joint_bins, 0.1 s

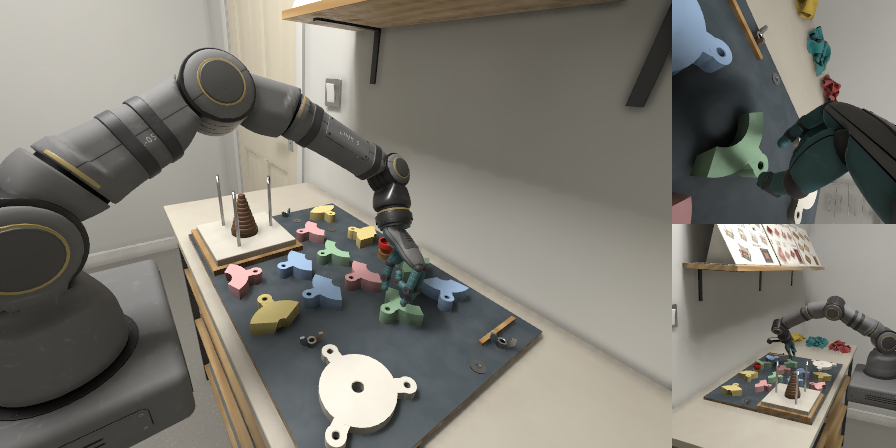R joints -19 55 -30 72 -14 74 86, 511 -101 68, -34 0 -94, 0 -100 0, 21, tips 13 16 104, 13 62 105, 5 37 62. Torso joints 570. Base. Camera 169 -379 409, 53 72 -45, 82 -57 5

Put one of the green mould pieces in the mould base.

129 131 129 128 129 126 130 65 128 128 128 128 128 128 128 128 128 128 128 128 128
